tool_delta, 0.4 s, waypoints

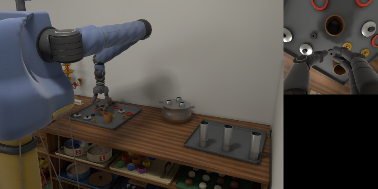R -296 740 1871, 0 100 1, 100 0 9, 14, tips 0 -20 176, 15 15 178, -15 17 177. Base. Camera 823, 0 32 95, 100 1 0

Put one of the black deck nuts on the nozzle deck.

R478602445500499507486t500512495i500490496m500490496 B500500500
